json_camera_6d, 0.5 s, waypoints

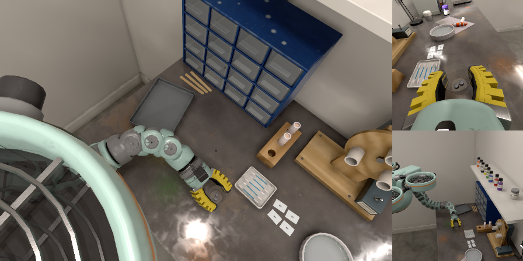R 58 175 616, 67 73 16, -65 67 -35, 41. Camera 699, 4 -42 -91
{"arm": {"position": [0.058, 0.175, 0.616], "rotation": [0.362, -0.133, -0.923, -0.652, 0.672, -0.352], "gripper": 0.041}}

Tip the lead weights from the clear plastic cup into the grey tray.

{"arm": {"position": [0.038, 0.128, 0.621], "rotation": [0.414, -0.157, -0.896, -0.532, 0.757, -0.379], "gripper": 0.035}}
